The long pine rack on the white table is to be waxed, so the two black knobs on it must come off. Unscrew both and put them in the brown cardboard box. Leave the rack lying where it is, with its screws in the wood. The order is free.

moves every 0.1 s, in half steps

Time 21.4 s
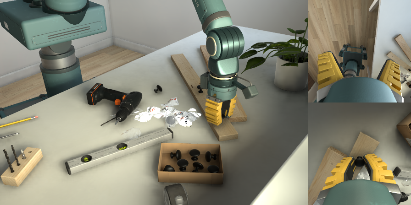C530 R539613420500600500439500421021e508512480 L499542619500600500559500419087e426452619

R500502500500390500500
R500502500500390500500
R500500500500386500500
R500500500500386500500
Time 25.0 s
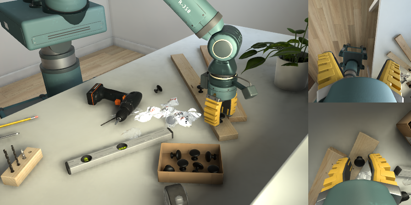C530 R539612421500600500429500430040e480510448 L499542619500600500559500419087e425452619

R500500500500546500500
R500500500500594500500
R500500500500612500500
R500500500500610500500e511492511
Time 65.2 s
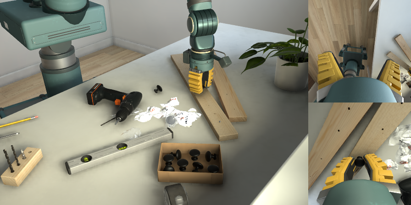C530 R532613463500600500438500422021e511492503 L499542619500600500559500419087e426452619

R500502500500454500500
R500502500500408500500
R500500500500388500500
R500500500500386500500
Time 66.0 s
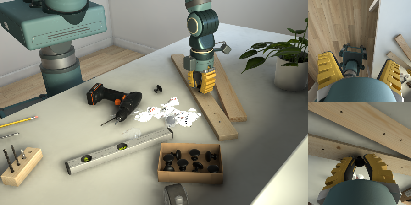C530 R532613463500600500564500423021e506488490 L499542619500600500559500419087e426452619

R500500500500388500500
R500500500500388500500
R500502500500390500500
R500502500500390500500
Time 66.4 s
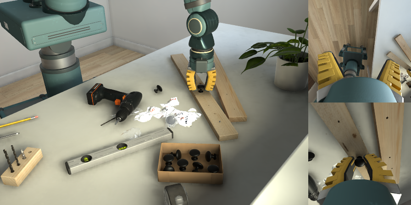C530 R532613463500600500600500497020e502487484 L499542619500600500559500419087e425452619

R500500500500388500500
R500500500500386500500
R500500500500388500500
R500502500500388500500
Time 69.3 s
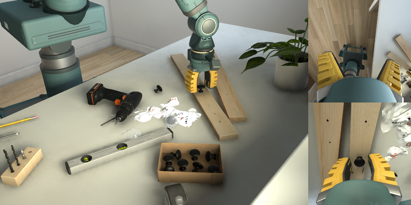C530 R532613463500600500406500465041e485494457 L499542619500600500559500419087e426452619

R500500500500612500500
R500498500500614500500
R500500500500614500500
R500500500500610500500
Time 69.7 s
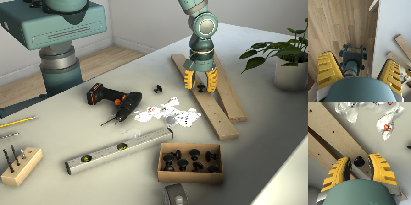C530 R532613463500600500412500547041e489491463 L499542619500600500559500419087e425452619

R500500500500612500500
R500500500500612500500
R500500500500612500500
R500500500500612500500e516494524
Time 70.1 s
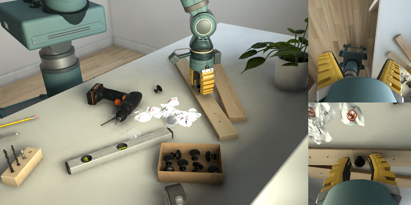C530 R532613463500600500465500594041e494489470 L499542619500600500559500419087e425452619

R500500500500612500500
R500500500500610500500
R500500500500610500500
R499500501501610501500
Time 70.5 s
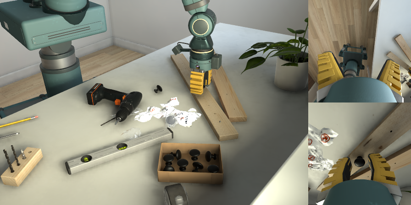C530 R532613463500600500555500583041e497488475 L499542619500600500559500419087e425452619

R499500501501612501500
R500500500500612500500
R500500500499614501500
R500500500499610501500
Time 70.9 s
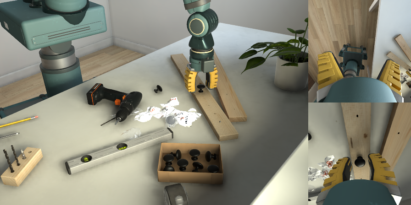C530 R532613463500600500599500515041e501487482 L499542619500600500559500419087e425452619

R500500500500612500500
R500500500500612500500
R500500500500610500500e513504524
R501500501500610500500
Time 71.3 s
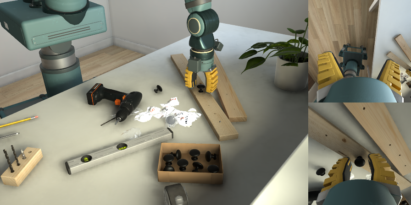C530 R532613463500600500577500437041e504488488 L499542619500600500559500419087e425452619

R500500500500610500500
R500500500500612500500
R500500500500612500500
R500502500500612500500
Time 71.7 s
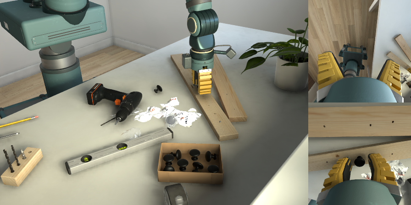C530 R532613463500600500516500401041e508489495 L499542619500600500559500419087e425452619

R500500500500612500500
R500500500499604501477
R500500500499578501500
R500500500500548500500
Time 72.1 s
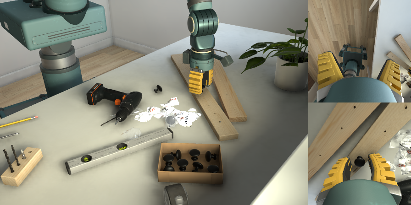C530 R532613463500600500442500419036e511492502 L499542619500600500559500419087e425452619

R499500499500522500500
hold
R500502500500500500495
hold
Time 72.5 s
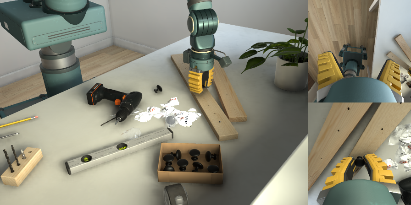C530 R532612463500600500437500422021e511492503 L499542619500600500559500419087e425452619

hold
hold
R500502500500452500500e491492477
R500502500500406500500
R500502500500388500500
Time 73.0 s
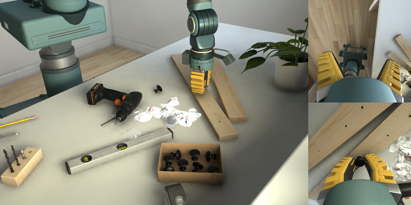C530 R532612463500600500466500406021e510491499 L499542619500600500559500419087e425452619

R500502500500386500500
R500502500500388500500
R500502500500388500500
R500502500500388500500
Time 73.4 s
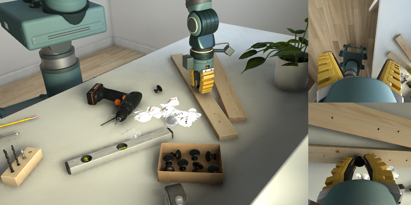C530 R532612463500600500538500408021e507489492 L499542619500600500559500419087e425452619

R500502500501390501500
R500502500501388501500
R500502500500388500500
R500502500500386500500
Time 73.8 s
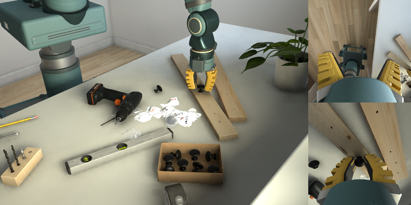C530 R532612463500600500597500476021e503487486 L499542619500600500559500419087e425452619

R500502500500388500500
R500502500500388500500e479500459
R500502500501390501500
R500502500501388501500
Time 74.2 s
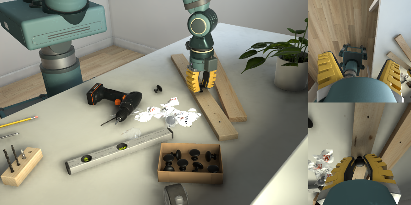C530 R532612463500600500583500555021e499487479 L499542619500600500559500419087e426452619

R500502500500386500500
R500502500500390500500
R500502500500388500500
R500502500500388500500
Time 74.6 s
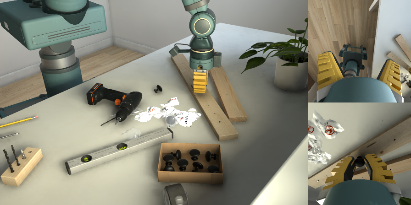C530 R532612463500600500514500599021e496488473 L499542619500600500559500419087e426452619

R500502500500388500500
R500502500501388501500
R500502500501390501500
R500502500500386500500
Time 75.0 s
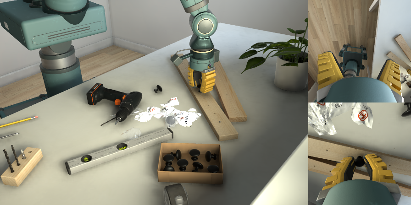C530 R532612463500600500445500583021e492489466 L499542619500600500559500419087e426452619

R500502500500388500500
R500502500500388500500
R500502500501386499500
R500502500501388499500
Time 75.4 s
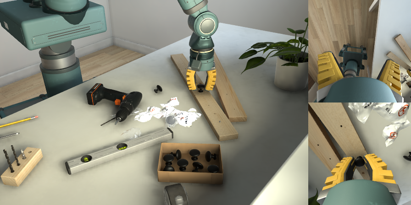C530 R532612463500600500400500504021e487492461 L499542619500600500559500419087e426452619

R500502500500390500500
R500502500500388500500
R500502500500392500519e479518473
R500502500500418500500
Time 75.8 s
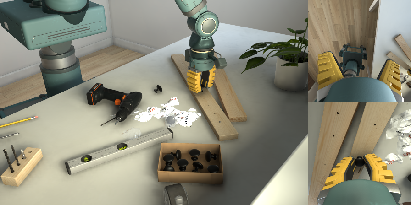C530 R532612463500600500422500437021e483495455 L499542619500600500559500419087e426452619

R500502500500454500500
R500502500500478500500
hold
hold
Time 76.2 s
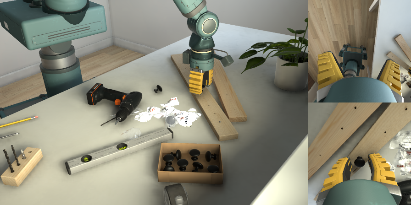C530 R532613463500600500446500416040e482496454 L499542619500600500559500419087e426452619

hold
hold
R500500500500546500500
R500500500500594500500
R501498501500612500500
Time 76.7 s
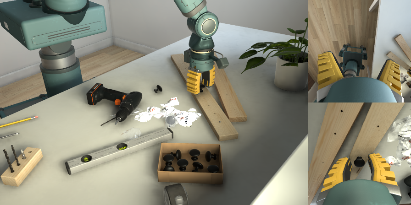C530 R532613463500600500428500430040e484494456 L499542619500600500559500419087e426452619

R500500500500610500500e516486521
R500500500500612500500
R500500500500612500500
R499500501500612500500
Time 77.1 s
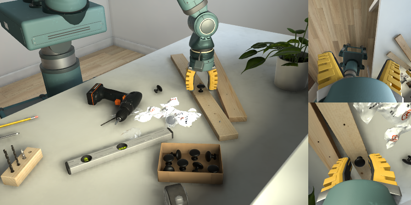C530 R532612463500600500400500506040e488491461 L499542619500600500559500419087e425452619

R499500501500612500500
R500500500500610500500
R500500500500612500500
R500500500500612500500
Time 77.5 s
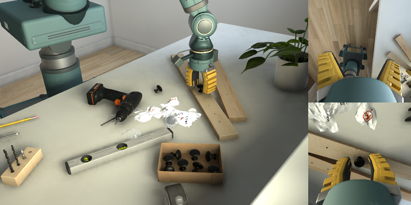C530 R532613463500600500446500584040e493489468 L499542619500600500559500419087e425452619

R500500500500614500500
R500500500501612501500
R500500500500610500500e513496521
R500500500500610500500
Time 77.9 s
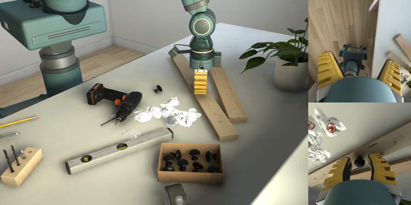C530 R532613463500600500517500599040e496488474 L499542619500600500559500419087e425452619

R500500500500610500500
R500500500500610500500
R500500500500612500500
R500500500500612500500
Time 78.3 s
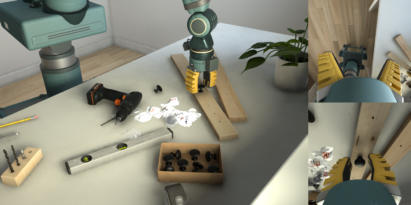C530 R532612463500600500584500555040e500487479 L499542619500600500559500419087e425452619

R500500500500614500500
R500500500500610500500
R500500500500608500500
R500500500500610500500
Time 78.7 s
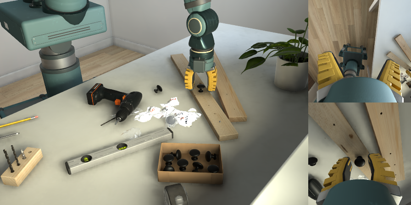C530 R532612463500600500593500464040e503487486 L499542619500600500559500419087e425452619

R500500500500612500500
R500500500500612500500
R500500500500612500500e514506528
R500500500500612500500
